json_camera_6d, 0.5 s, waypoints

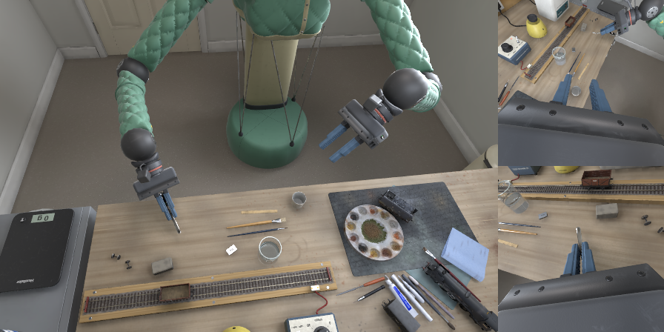R -216 134 794, 36 91 18, -87 40 -29, 6. L 196 -37 694, -71 64 31, -41 -73 55, 35. Camera 799, 3 -55 -84
{"right": {"position": [-0.216, 0.134, 0.794], "rotation": [0.342, 0.053, -0.938, -0.868, 0.400, -0.294], "gripper": 0.006}, "left": {"position": [0.196, -0.037, 0.694], "rotation": [-0.574, -0.258, -0.777, -0.414, -0.728, 0.547], "gripper": 0.035}}

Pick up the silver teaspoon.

{"right": {"position": [-0.178, 0.125, 0.806], "rotation": [0.594, -0.166, -0.787, -0.451, 0.741, -0.497], "gripper": 0.000}, "left": {"position": [0.109, 0.007, 0.733], "rotation": [-0.557, -0.287, -0.779, -0.322, -0.790, 0.522], "gripper": 0.035}}
